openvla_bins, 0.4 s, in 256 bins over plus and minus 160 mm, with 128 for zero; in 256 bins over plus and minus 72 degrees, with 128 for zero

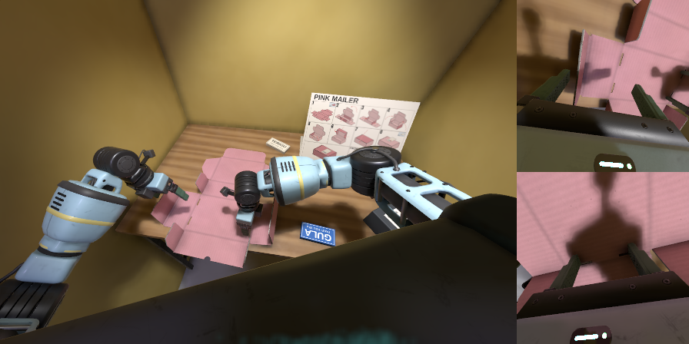R -32 176 626, -1 64 77, 24 -74 63, 85. L -306 82 599, 20 51 83, 97 4 -25, 110. Base. Camera 607, 0 -65 -76

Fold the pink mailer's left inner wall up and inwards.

128 128 128 128 128 128 197 138 162 167 111 130 131 255 128 128 128
